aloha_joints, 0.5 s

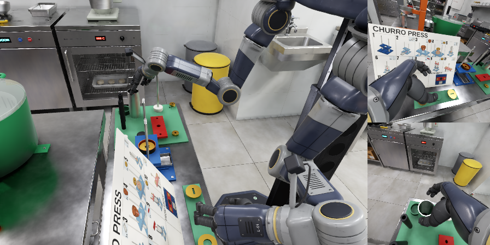R joints 2 26 3 86 -40 -85 97, 564 -366 154, 49 -7 -87, -14 -99 0, 68, tips 15 5 125, 24 88 126, 7 89 126, -10 40 66, -22 39 60. L joints -1 15 62 106 49 -114 -15, 387 286 192, 7 -74 -67, -100 -9 0, 59, tips 15 -9 124, 23 -84 125, 6 -84 125, -10 -41 66, -21 -39 60. Torso joints 616. Base. Camera 532 580 643, -17 -79 -59, -98 18 4
[-0.013, 0.268, 1.073, 1.855, 0.855, -1.992, -0.269, 0.62, 0.015, -0.009, 0.124, 0.023, -0.084, 0.125, 0.006, -0.084, 0.125, -0.010, -0.041, 0.066, -0.021, -0.039, 0.060, 0.029, 0.448, 0.058, 1.502, -0.703, -1.480, 1.693, 0.71, 0.015, 0.005, 0.125, 0.024, 0.088, 0.126, 0.007, 0.089, 0.126, -0.010, 0.040, 0.066, -0.022, 0.039, 0.060, 0.616, 0.000, 0.000, 0.000]

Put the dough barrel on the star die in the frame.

[-0.014, 0.268, 1.073, 1.855, 0.855, -1.992, -0.269, 0.62, 0.015, -0.008, 0.124, 0.023, -0.084, 0.125, 0.006, -0.084, 0.125, -0.010, -0.041, 0.065, -0.021, -0.039, 0.060, 0.027, 0.411, 0.060, 1.450, -0.706, -1.414, 1.750, 0.71, 0.015, 0.005, 0.124, 0.024, 0.087, 0.126, 0.007, 0.089, 0.126, -0.010, 0.040, 0.065, -0.021, 0.039, 0.060, 0.616, 0.000, 0.000, 0.000]
